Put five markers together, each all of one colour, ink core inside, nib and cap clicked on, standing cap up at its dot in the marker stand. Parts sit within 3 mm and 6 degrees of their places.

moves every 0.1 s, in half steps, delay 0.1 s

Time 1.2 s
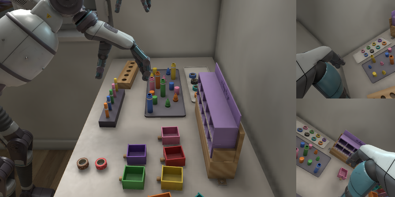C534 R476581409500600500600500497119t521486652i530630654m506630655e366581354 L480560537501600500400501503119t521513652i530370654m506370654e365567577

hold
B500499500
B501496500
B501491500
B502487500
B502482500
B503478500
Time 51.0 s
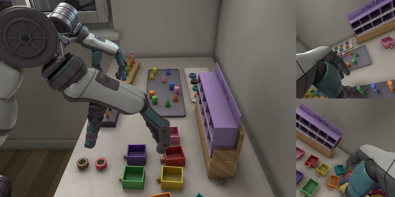C534 R484581335500600500600500497119t521486652i530630654m506630655e374581279 L461601443506600501403506478030t521467653i534417655m509417655e338593486

L491506440
L494506466
L498504487
L499502497
hold
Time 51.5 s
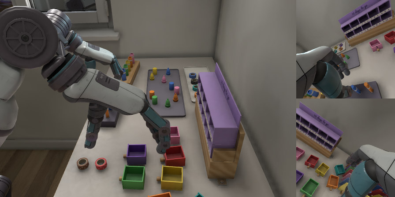C534 R484581335500600500600500497119t521486652i530630654m506630655e374581279 L459602430506600502403506478030t521467653i534417655m509417655e340596478

hold
L498512499t500498500i500502500m500502500
L498524499t500495500i500505500m500505500
L497538501t500495500i500505500m500505500
L499542502t500496500i500505500m500505500
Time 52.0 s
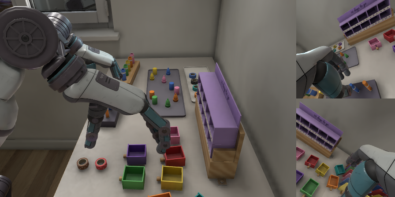C534 R484581335500600500600500497119t521486652i530630654m506630655e374581279 L459605430505600502403506478024t521464653i534420655m509420655e339597478

L500542500i500501500m500501500
L500536500t500497499i500502499m500502499e487502502
L500522500t500498500i500503500m500503500e492500504
L500512500t500496500i500504500m500505500e495500503
L500504500i500504500e498500499
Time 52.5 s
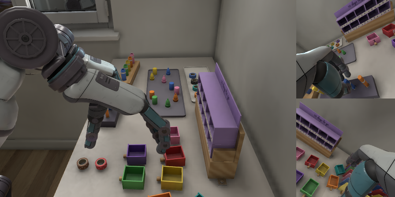C534 R484581335500600500600500497119t521486652i530630654m506630655e374581279 L459614430505600502403506478015t522460653i534425654m509425654e335598478

Lt500496500i500505500m500505500e498500499
Lt500496500i500504500m500505500
Lt500496500i500505500m500505500
Lt500496500i500505500m500505500
Lt500501500i500505500
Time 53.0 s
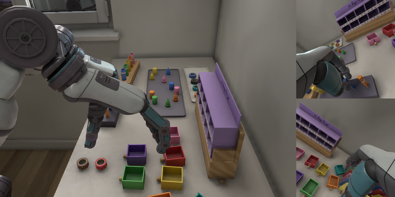C534 R484581335500600500600500497119t521486652i530630654m506630655e374581279 L459614430506600502403506478003t522455653i534431655m509432655e334598478

Lt500497499i499500499m500501499
L500490500t500496498
L500470500t500493499i500500499m500502499
L503438505t500495499i500502500
L504408512i500503500
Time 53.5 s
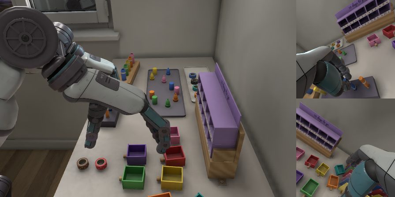C534 R484581335500600500600500497119t521486652i530630654m506630655e374581279 L459610430506600502403506478001t522454653i534432654m509432655e335597478

L506398532e549478525
L511404556
L516426585499502502500
L519452606
L520476616
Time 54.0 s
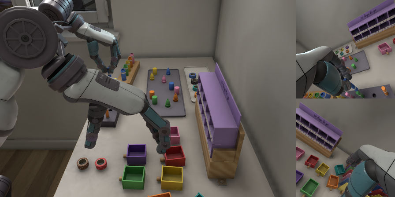C534 R484581334500600500600500497119t521486652i530630654m506630655e374581279 L461588443506600501403506479001t522454653i534433655m509432655e344592485

L521492619
L521500619500502500500
L521508619
L520508615
L519508606
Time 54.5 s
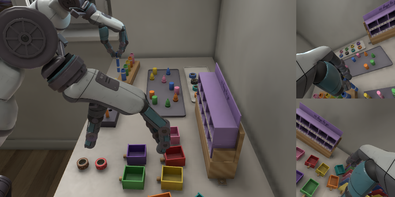C534 R484581335500600500600500497119t521486652i530630654m506630655e374581279 L466587472505600501402505480001t522454653i534433655m509432655e340584499

L517502588501502498500
L511496563
L506494534
L502496513
hold
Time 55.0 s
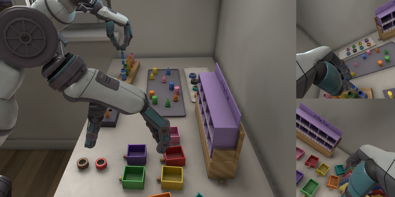C534 R484581335500600500600500497119t521486652i530630654m506630655e374581279 L469587489506600501402506481001t522454653i534433655m509432655e337579507

hold
hold
L495512496
L492522493
L492528493
L497522497
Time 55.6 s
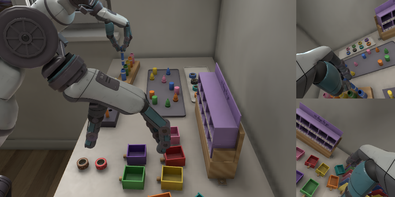C534 R484581335500600500600500497119t521486652i530630654m506630655e374581279 L468589489506600501402506481001t522454653i534433655m509432655e335580506

L500518500
L500514500
L500514500
L500514500
hold
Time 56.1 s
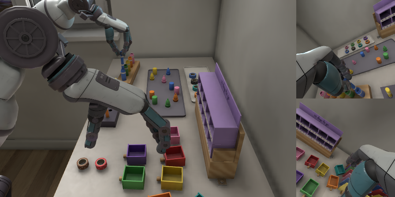C534 R484581335500600500600500497119t521486652i530630654m506630655e374581279 L468594488506600501402506481001t522454653i534433655m509432655e334581505

L500504500
hold
hold
L498512499
L496528499501500498500
L496546499
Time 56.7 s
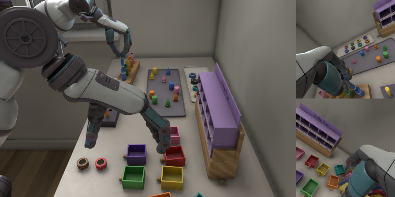C534 R484581335500600500600500497119t521486652i530630654m506630655e374581279 L468595489506600501402506481001t522454653i534433655m509432655e333582505

L498554499499500497500
L499556502
L497550501501500498500
L500534500
L499522497t500497499i500501499
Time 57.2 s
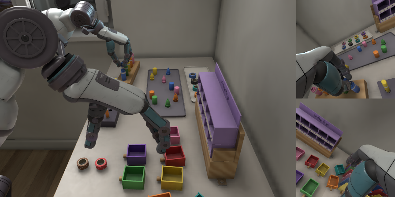C534 R484581335500600500600500497119t521486652i530630654m506630655e374581279 L467608489507600501402507480001t522454653i534433655m509432655e328585502

L500512500t500499500i500501500m500501500
Lt500501500i500499500m500499500
L499506502
Li500498500m500498500
L500506500t500501500m500498501
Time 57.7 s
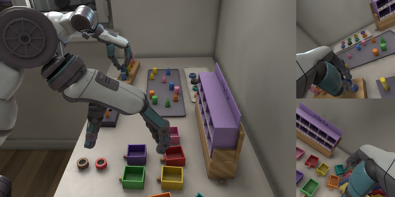C534 R484581334500600500600500497119t521486652i530630654m506630655e374581279 L467610488508600501402508481003t522455654i534432655m509432654e327586501

Lt500503500i500496500m500495501
Lt500506500i500494500m500490501
Lt500504500m500490501
Lt500501500m500491502
L499496496t499500500i500498500m500495501
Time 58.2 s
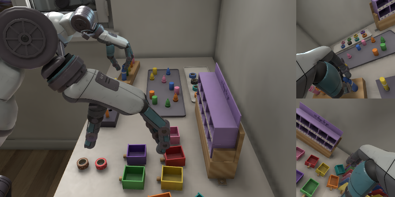C534 R484581335500600500600500497119t521486652i530630654m506630655e374581279 L467611488508600501402508481014t522460654i534426655m509426654e327586501

L497478484t500504500i500495500m500497500
L491470459t500507500i500492500m500495500
L483472427499500502500m500496500
L478478408
L480480409501500504500
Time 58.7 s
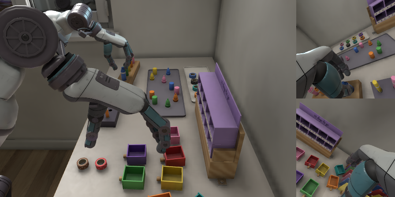C534 R484581335500600500600500497119t521486652i530630654m506630655e374581279 L466607481507600501402507480028t521466654i534418655m509417655e328587499

L484480427
L491482451
L494488475
L497494491
hold
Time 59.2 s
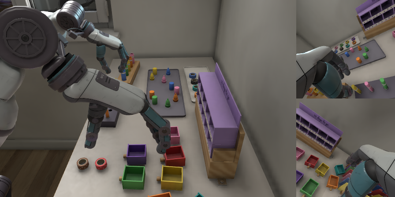C534 R484581335500600500600500497119t521486652i530630654m506630655e374581279 L462602465506600502402506480030t521467654i534417655m509417655e331590493

hold
L500512500t500496500i499502500m500503500
L498524499t500493500i499506500m500506500
L499538497
L499542497t500497499i500501499m500502499
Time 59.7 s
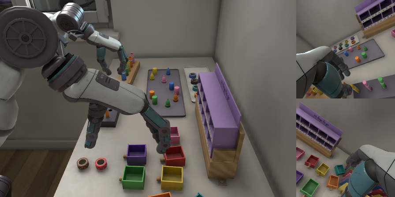C534 R484581335500600500600500497119t521486652i530630654m506630655e374581279 L462605464505600501402505480021t522462654i533421655m509421655e330591492

L501542498t500495499i500502499m500502499
L500536500t500499500i500502500m500502500
L500524500t500497500m500504500
L497514501t500497500i500503500m500505500
Lt500496500i500504500m500505500
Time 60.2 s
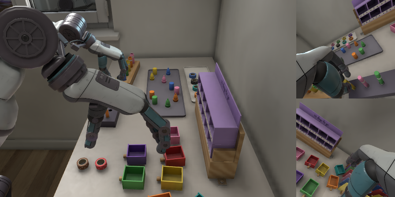C534 R484581335500600500600500497119t521486652i530630654m506630655e374581279 L462613464505600501402505480013t522458653i533424654m509425654e327592490

L500502500t500496500i500504500m500505500
Lt500496500i500504500m500505500
Lt499501500i500504500m500501500
Li500504500m500499500
Li500505500
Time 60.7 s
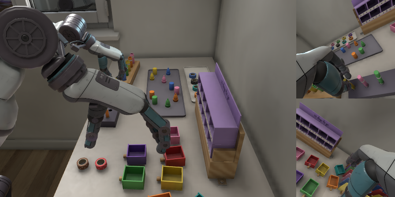C534 R484581335500600500600500497119t521486652i530630654m506630655e374581279 L462614464505600501402506480005t522455653i533430655m509430655e327592490

Li500505500
L500490500t500497499i500500499m500502499
L500470500t501496499i500499499m500503499
L503438505t501495499m500503499
L502412511i500501500
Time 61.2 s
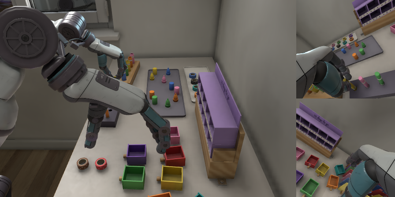C534 R484581335500600500600500497119t521486652i530630654m506630655e374581279 L462610464506600501402506480003t522455653i534433654m509430654e327592491

L509406535t499497500
L517422567
L524444597499502502500e523456558
L528458611
L529466615
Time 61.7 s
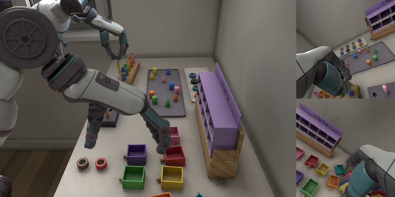C534 R484581334500600500600500497119t521486652i530630654m506630655e374581279 L465591479505600501402505481002t521454654i534433654m509430655e334585500

L527474615
L526480610
L524488603501502498500
L520498585
L516506560
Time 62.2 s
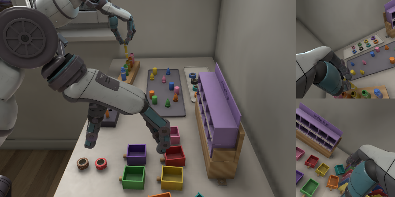C534 R484581335500600500600500497119t521486652i530630654m506630655e374581279 L472586506505600501402505482002t521454654i534433654m509430655e337576511

L508508532
L504504514
hold
hold
hold
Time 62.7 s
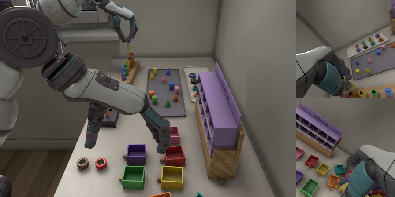C534 R484581335500600500600500497119t521486652i530630654m506630655e374581279 L473587512506600501402506482002t521454654i534433654m509430655e337574513

L490512492
L483522488
L482528490
L493522496
L498516499
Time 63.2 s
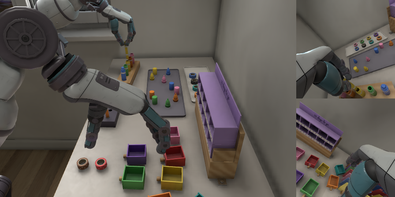C534 R484581335500600500600500497119t521486652i530630654m506630655e374581279 L470591511506600501402506482002t521454654i534433654m509430655e334575512

L500516500
L500514500
L501516498
L500510500
hold
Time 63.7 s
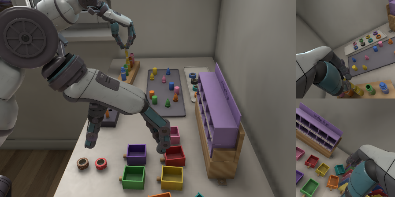C534 R484581335500600500600500497119t521486652i530630654m506630655e374581279 L471595510506600501402506482002t521454654i534433654m509430655e333576511

hold
hold
L502512501499500504500
L504526501498500506500
L506544502498500506500
L504556499
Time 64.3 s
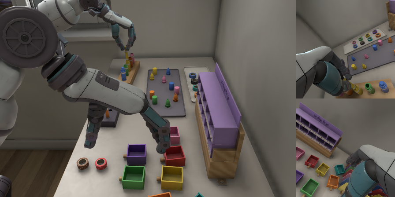C534 R484581335500600500600500497119t521486652i530630654m506630655e374581279 L471597511504600500402504482002t521454654i534433654m509430655e333577511

L503558499501500503500
L500550500
L500534500500500500500
L498522499m500502500
L498510499t500499500i499500500m500501500
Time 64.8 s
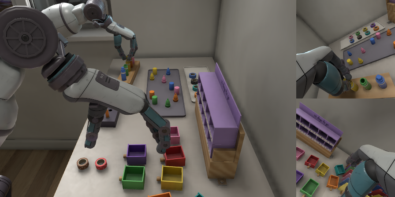C534 R484581335500600500600500497119t521486652i530630654m506630655e374581279 L471609511502600500402502482002t521454654i534433654m509430655e333579508

L500506500t500501500i500499500m500499500
hold
Lt500501500i500499500m500498500
Lt500501500i500498500m500497501
Lt500503500i500496500m500495501
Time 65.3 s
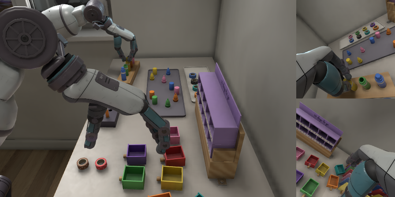C534 R484581334500600500600500497119t521486652i530630654m506630655e374581279 L471611511502600500402502482004t521456654i533432654m509430654e332579508

Lt500504500i500496500m500493501
Lm500492501
Lm500493502
L499502497i500499500m500494502
L499492485t500504499i500494500m500496500
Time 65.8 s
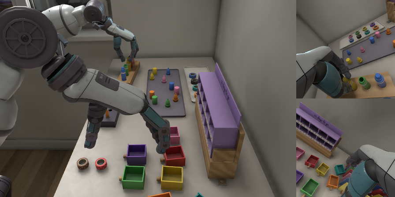C534 R484581335500600500600500497119t521486652i530630654m506630655e374581279 L471611511502600500402502482014t521460654i533428654m509423654e332580507

L494482466t500507499i500491500m500496499
L490480435501500498500t500507500i500491501
L486484409m500498500
L483488393i500498500
L485490389
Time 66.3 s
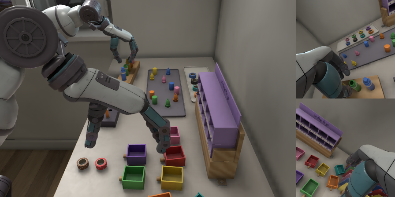C534 R484581335500600500600500497119t521486652i530630654m506630655e374581279 L470608499503600500402503482029t521467653i533418655m509417654e331582504

L483494389500500500500
L483494389
L482496391
L484496391500500500500
L485496389
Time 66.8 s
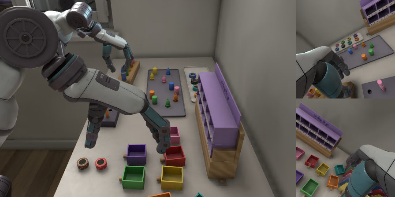C534 R484581335500600500600500497119t521486652i530630654m506630655e374581279 L466606472503600501402503482030t521468654i533417654m509417654e332589494

L485494389501500498500
L483494389
L483496389
L483494389498502499500
L484492391
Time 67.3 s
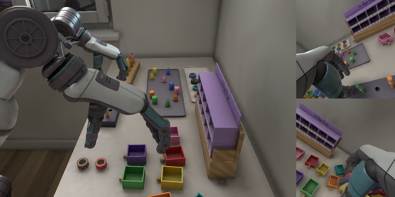C534 R484581335500600500600500497119t521486652i530630654m506630655e374581279 L462605444504600501402505482030t521468654i533417654m509417654e335596480

L485490400
L487490413500500500500
L490492435
L493494458
L498496482500500500500
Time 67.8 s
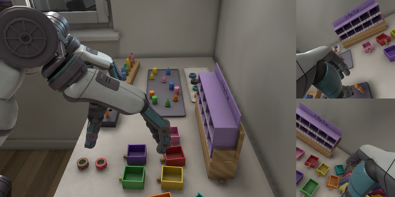C534 R484581334500600500600500497119t521486652i530630654m506630655e374581279 L458602421505600501402505482030t521468654i533417654m509417654e339601466

L498498493
hold
hold
hold
L500512500t500495500i500503500m500503500
L500526500t500493500i500504500m500505500
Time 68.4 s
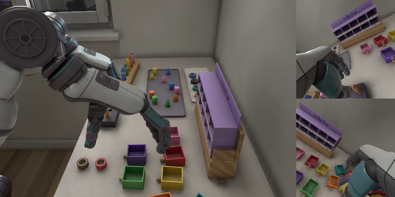C534 R484581335500600500600500497119t521486652i530630654m506630655e374581279 L458602418505600501402505482030t521468654i533417654m509417654e340601465

L498540499i500504500
L498544499t500499500i501500500m501500500
L500540500t500496499i500502500m500501500
L500536500t500498500i500501500
L500524500t500495500i500505500m500505500
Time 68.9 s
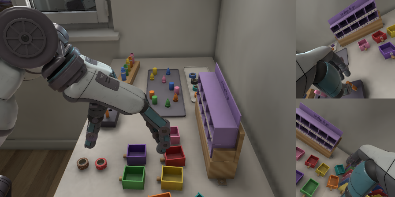C534 R484581335500600500600500497119t521486652i530630654m506630655e374581279 L458610418505600501402505482020t521461653i534421654m509421654e336602465

L498514499i500505500m500505500
L500504500t500495500i500505500m500505500
Lt500495500i500505500m500505500
Lt500495500i500505500m500505500
Lt500498500i500505500m500502500
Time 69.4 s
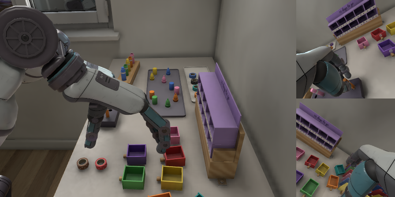C534 R484581335500600500600500497119t521486652i530630654m506630655e374581279 L458614418505600501402505482006t522454653i534428655m509428655e334602465

Lt500501500i500505500m500499500
Lt500497499i500501500m500502499
Lt500494498i499500499m500503499
L500490500
L500470500i500501499m500503499
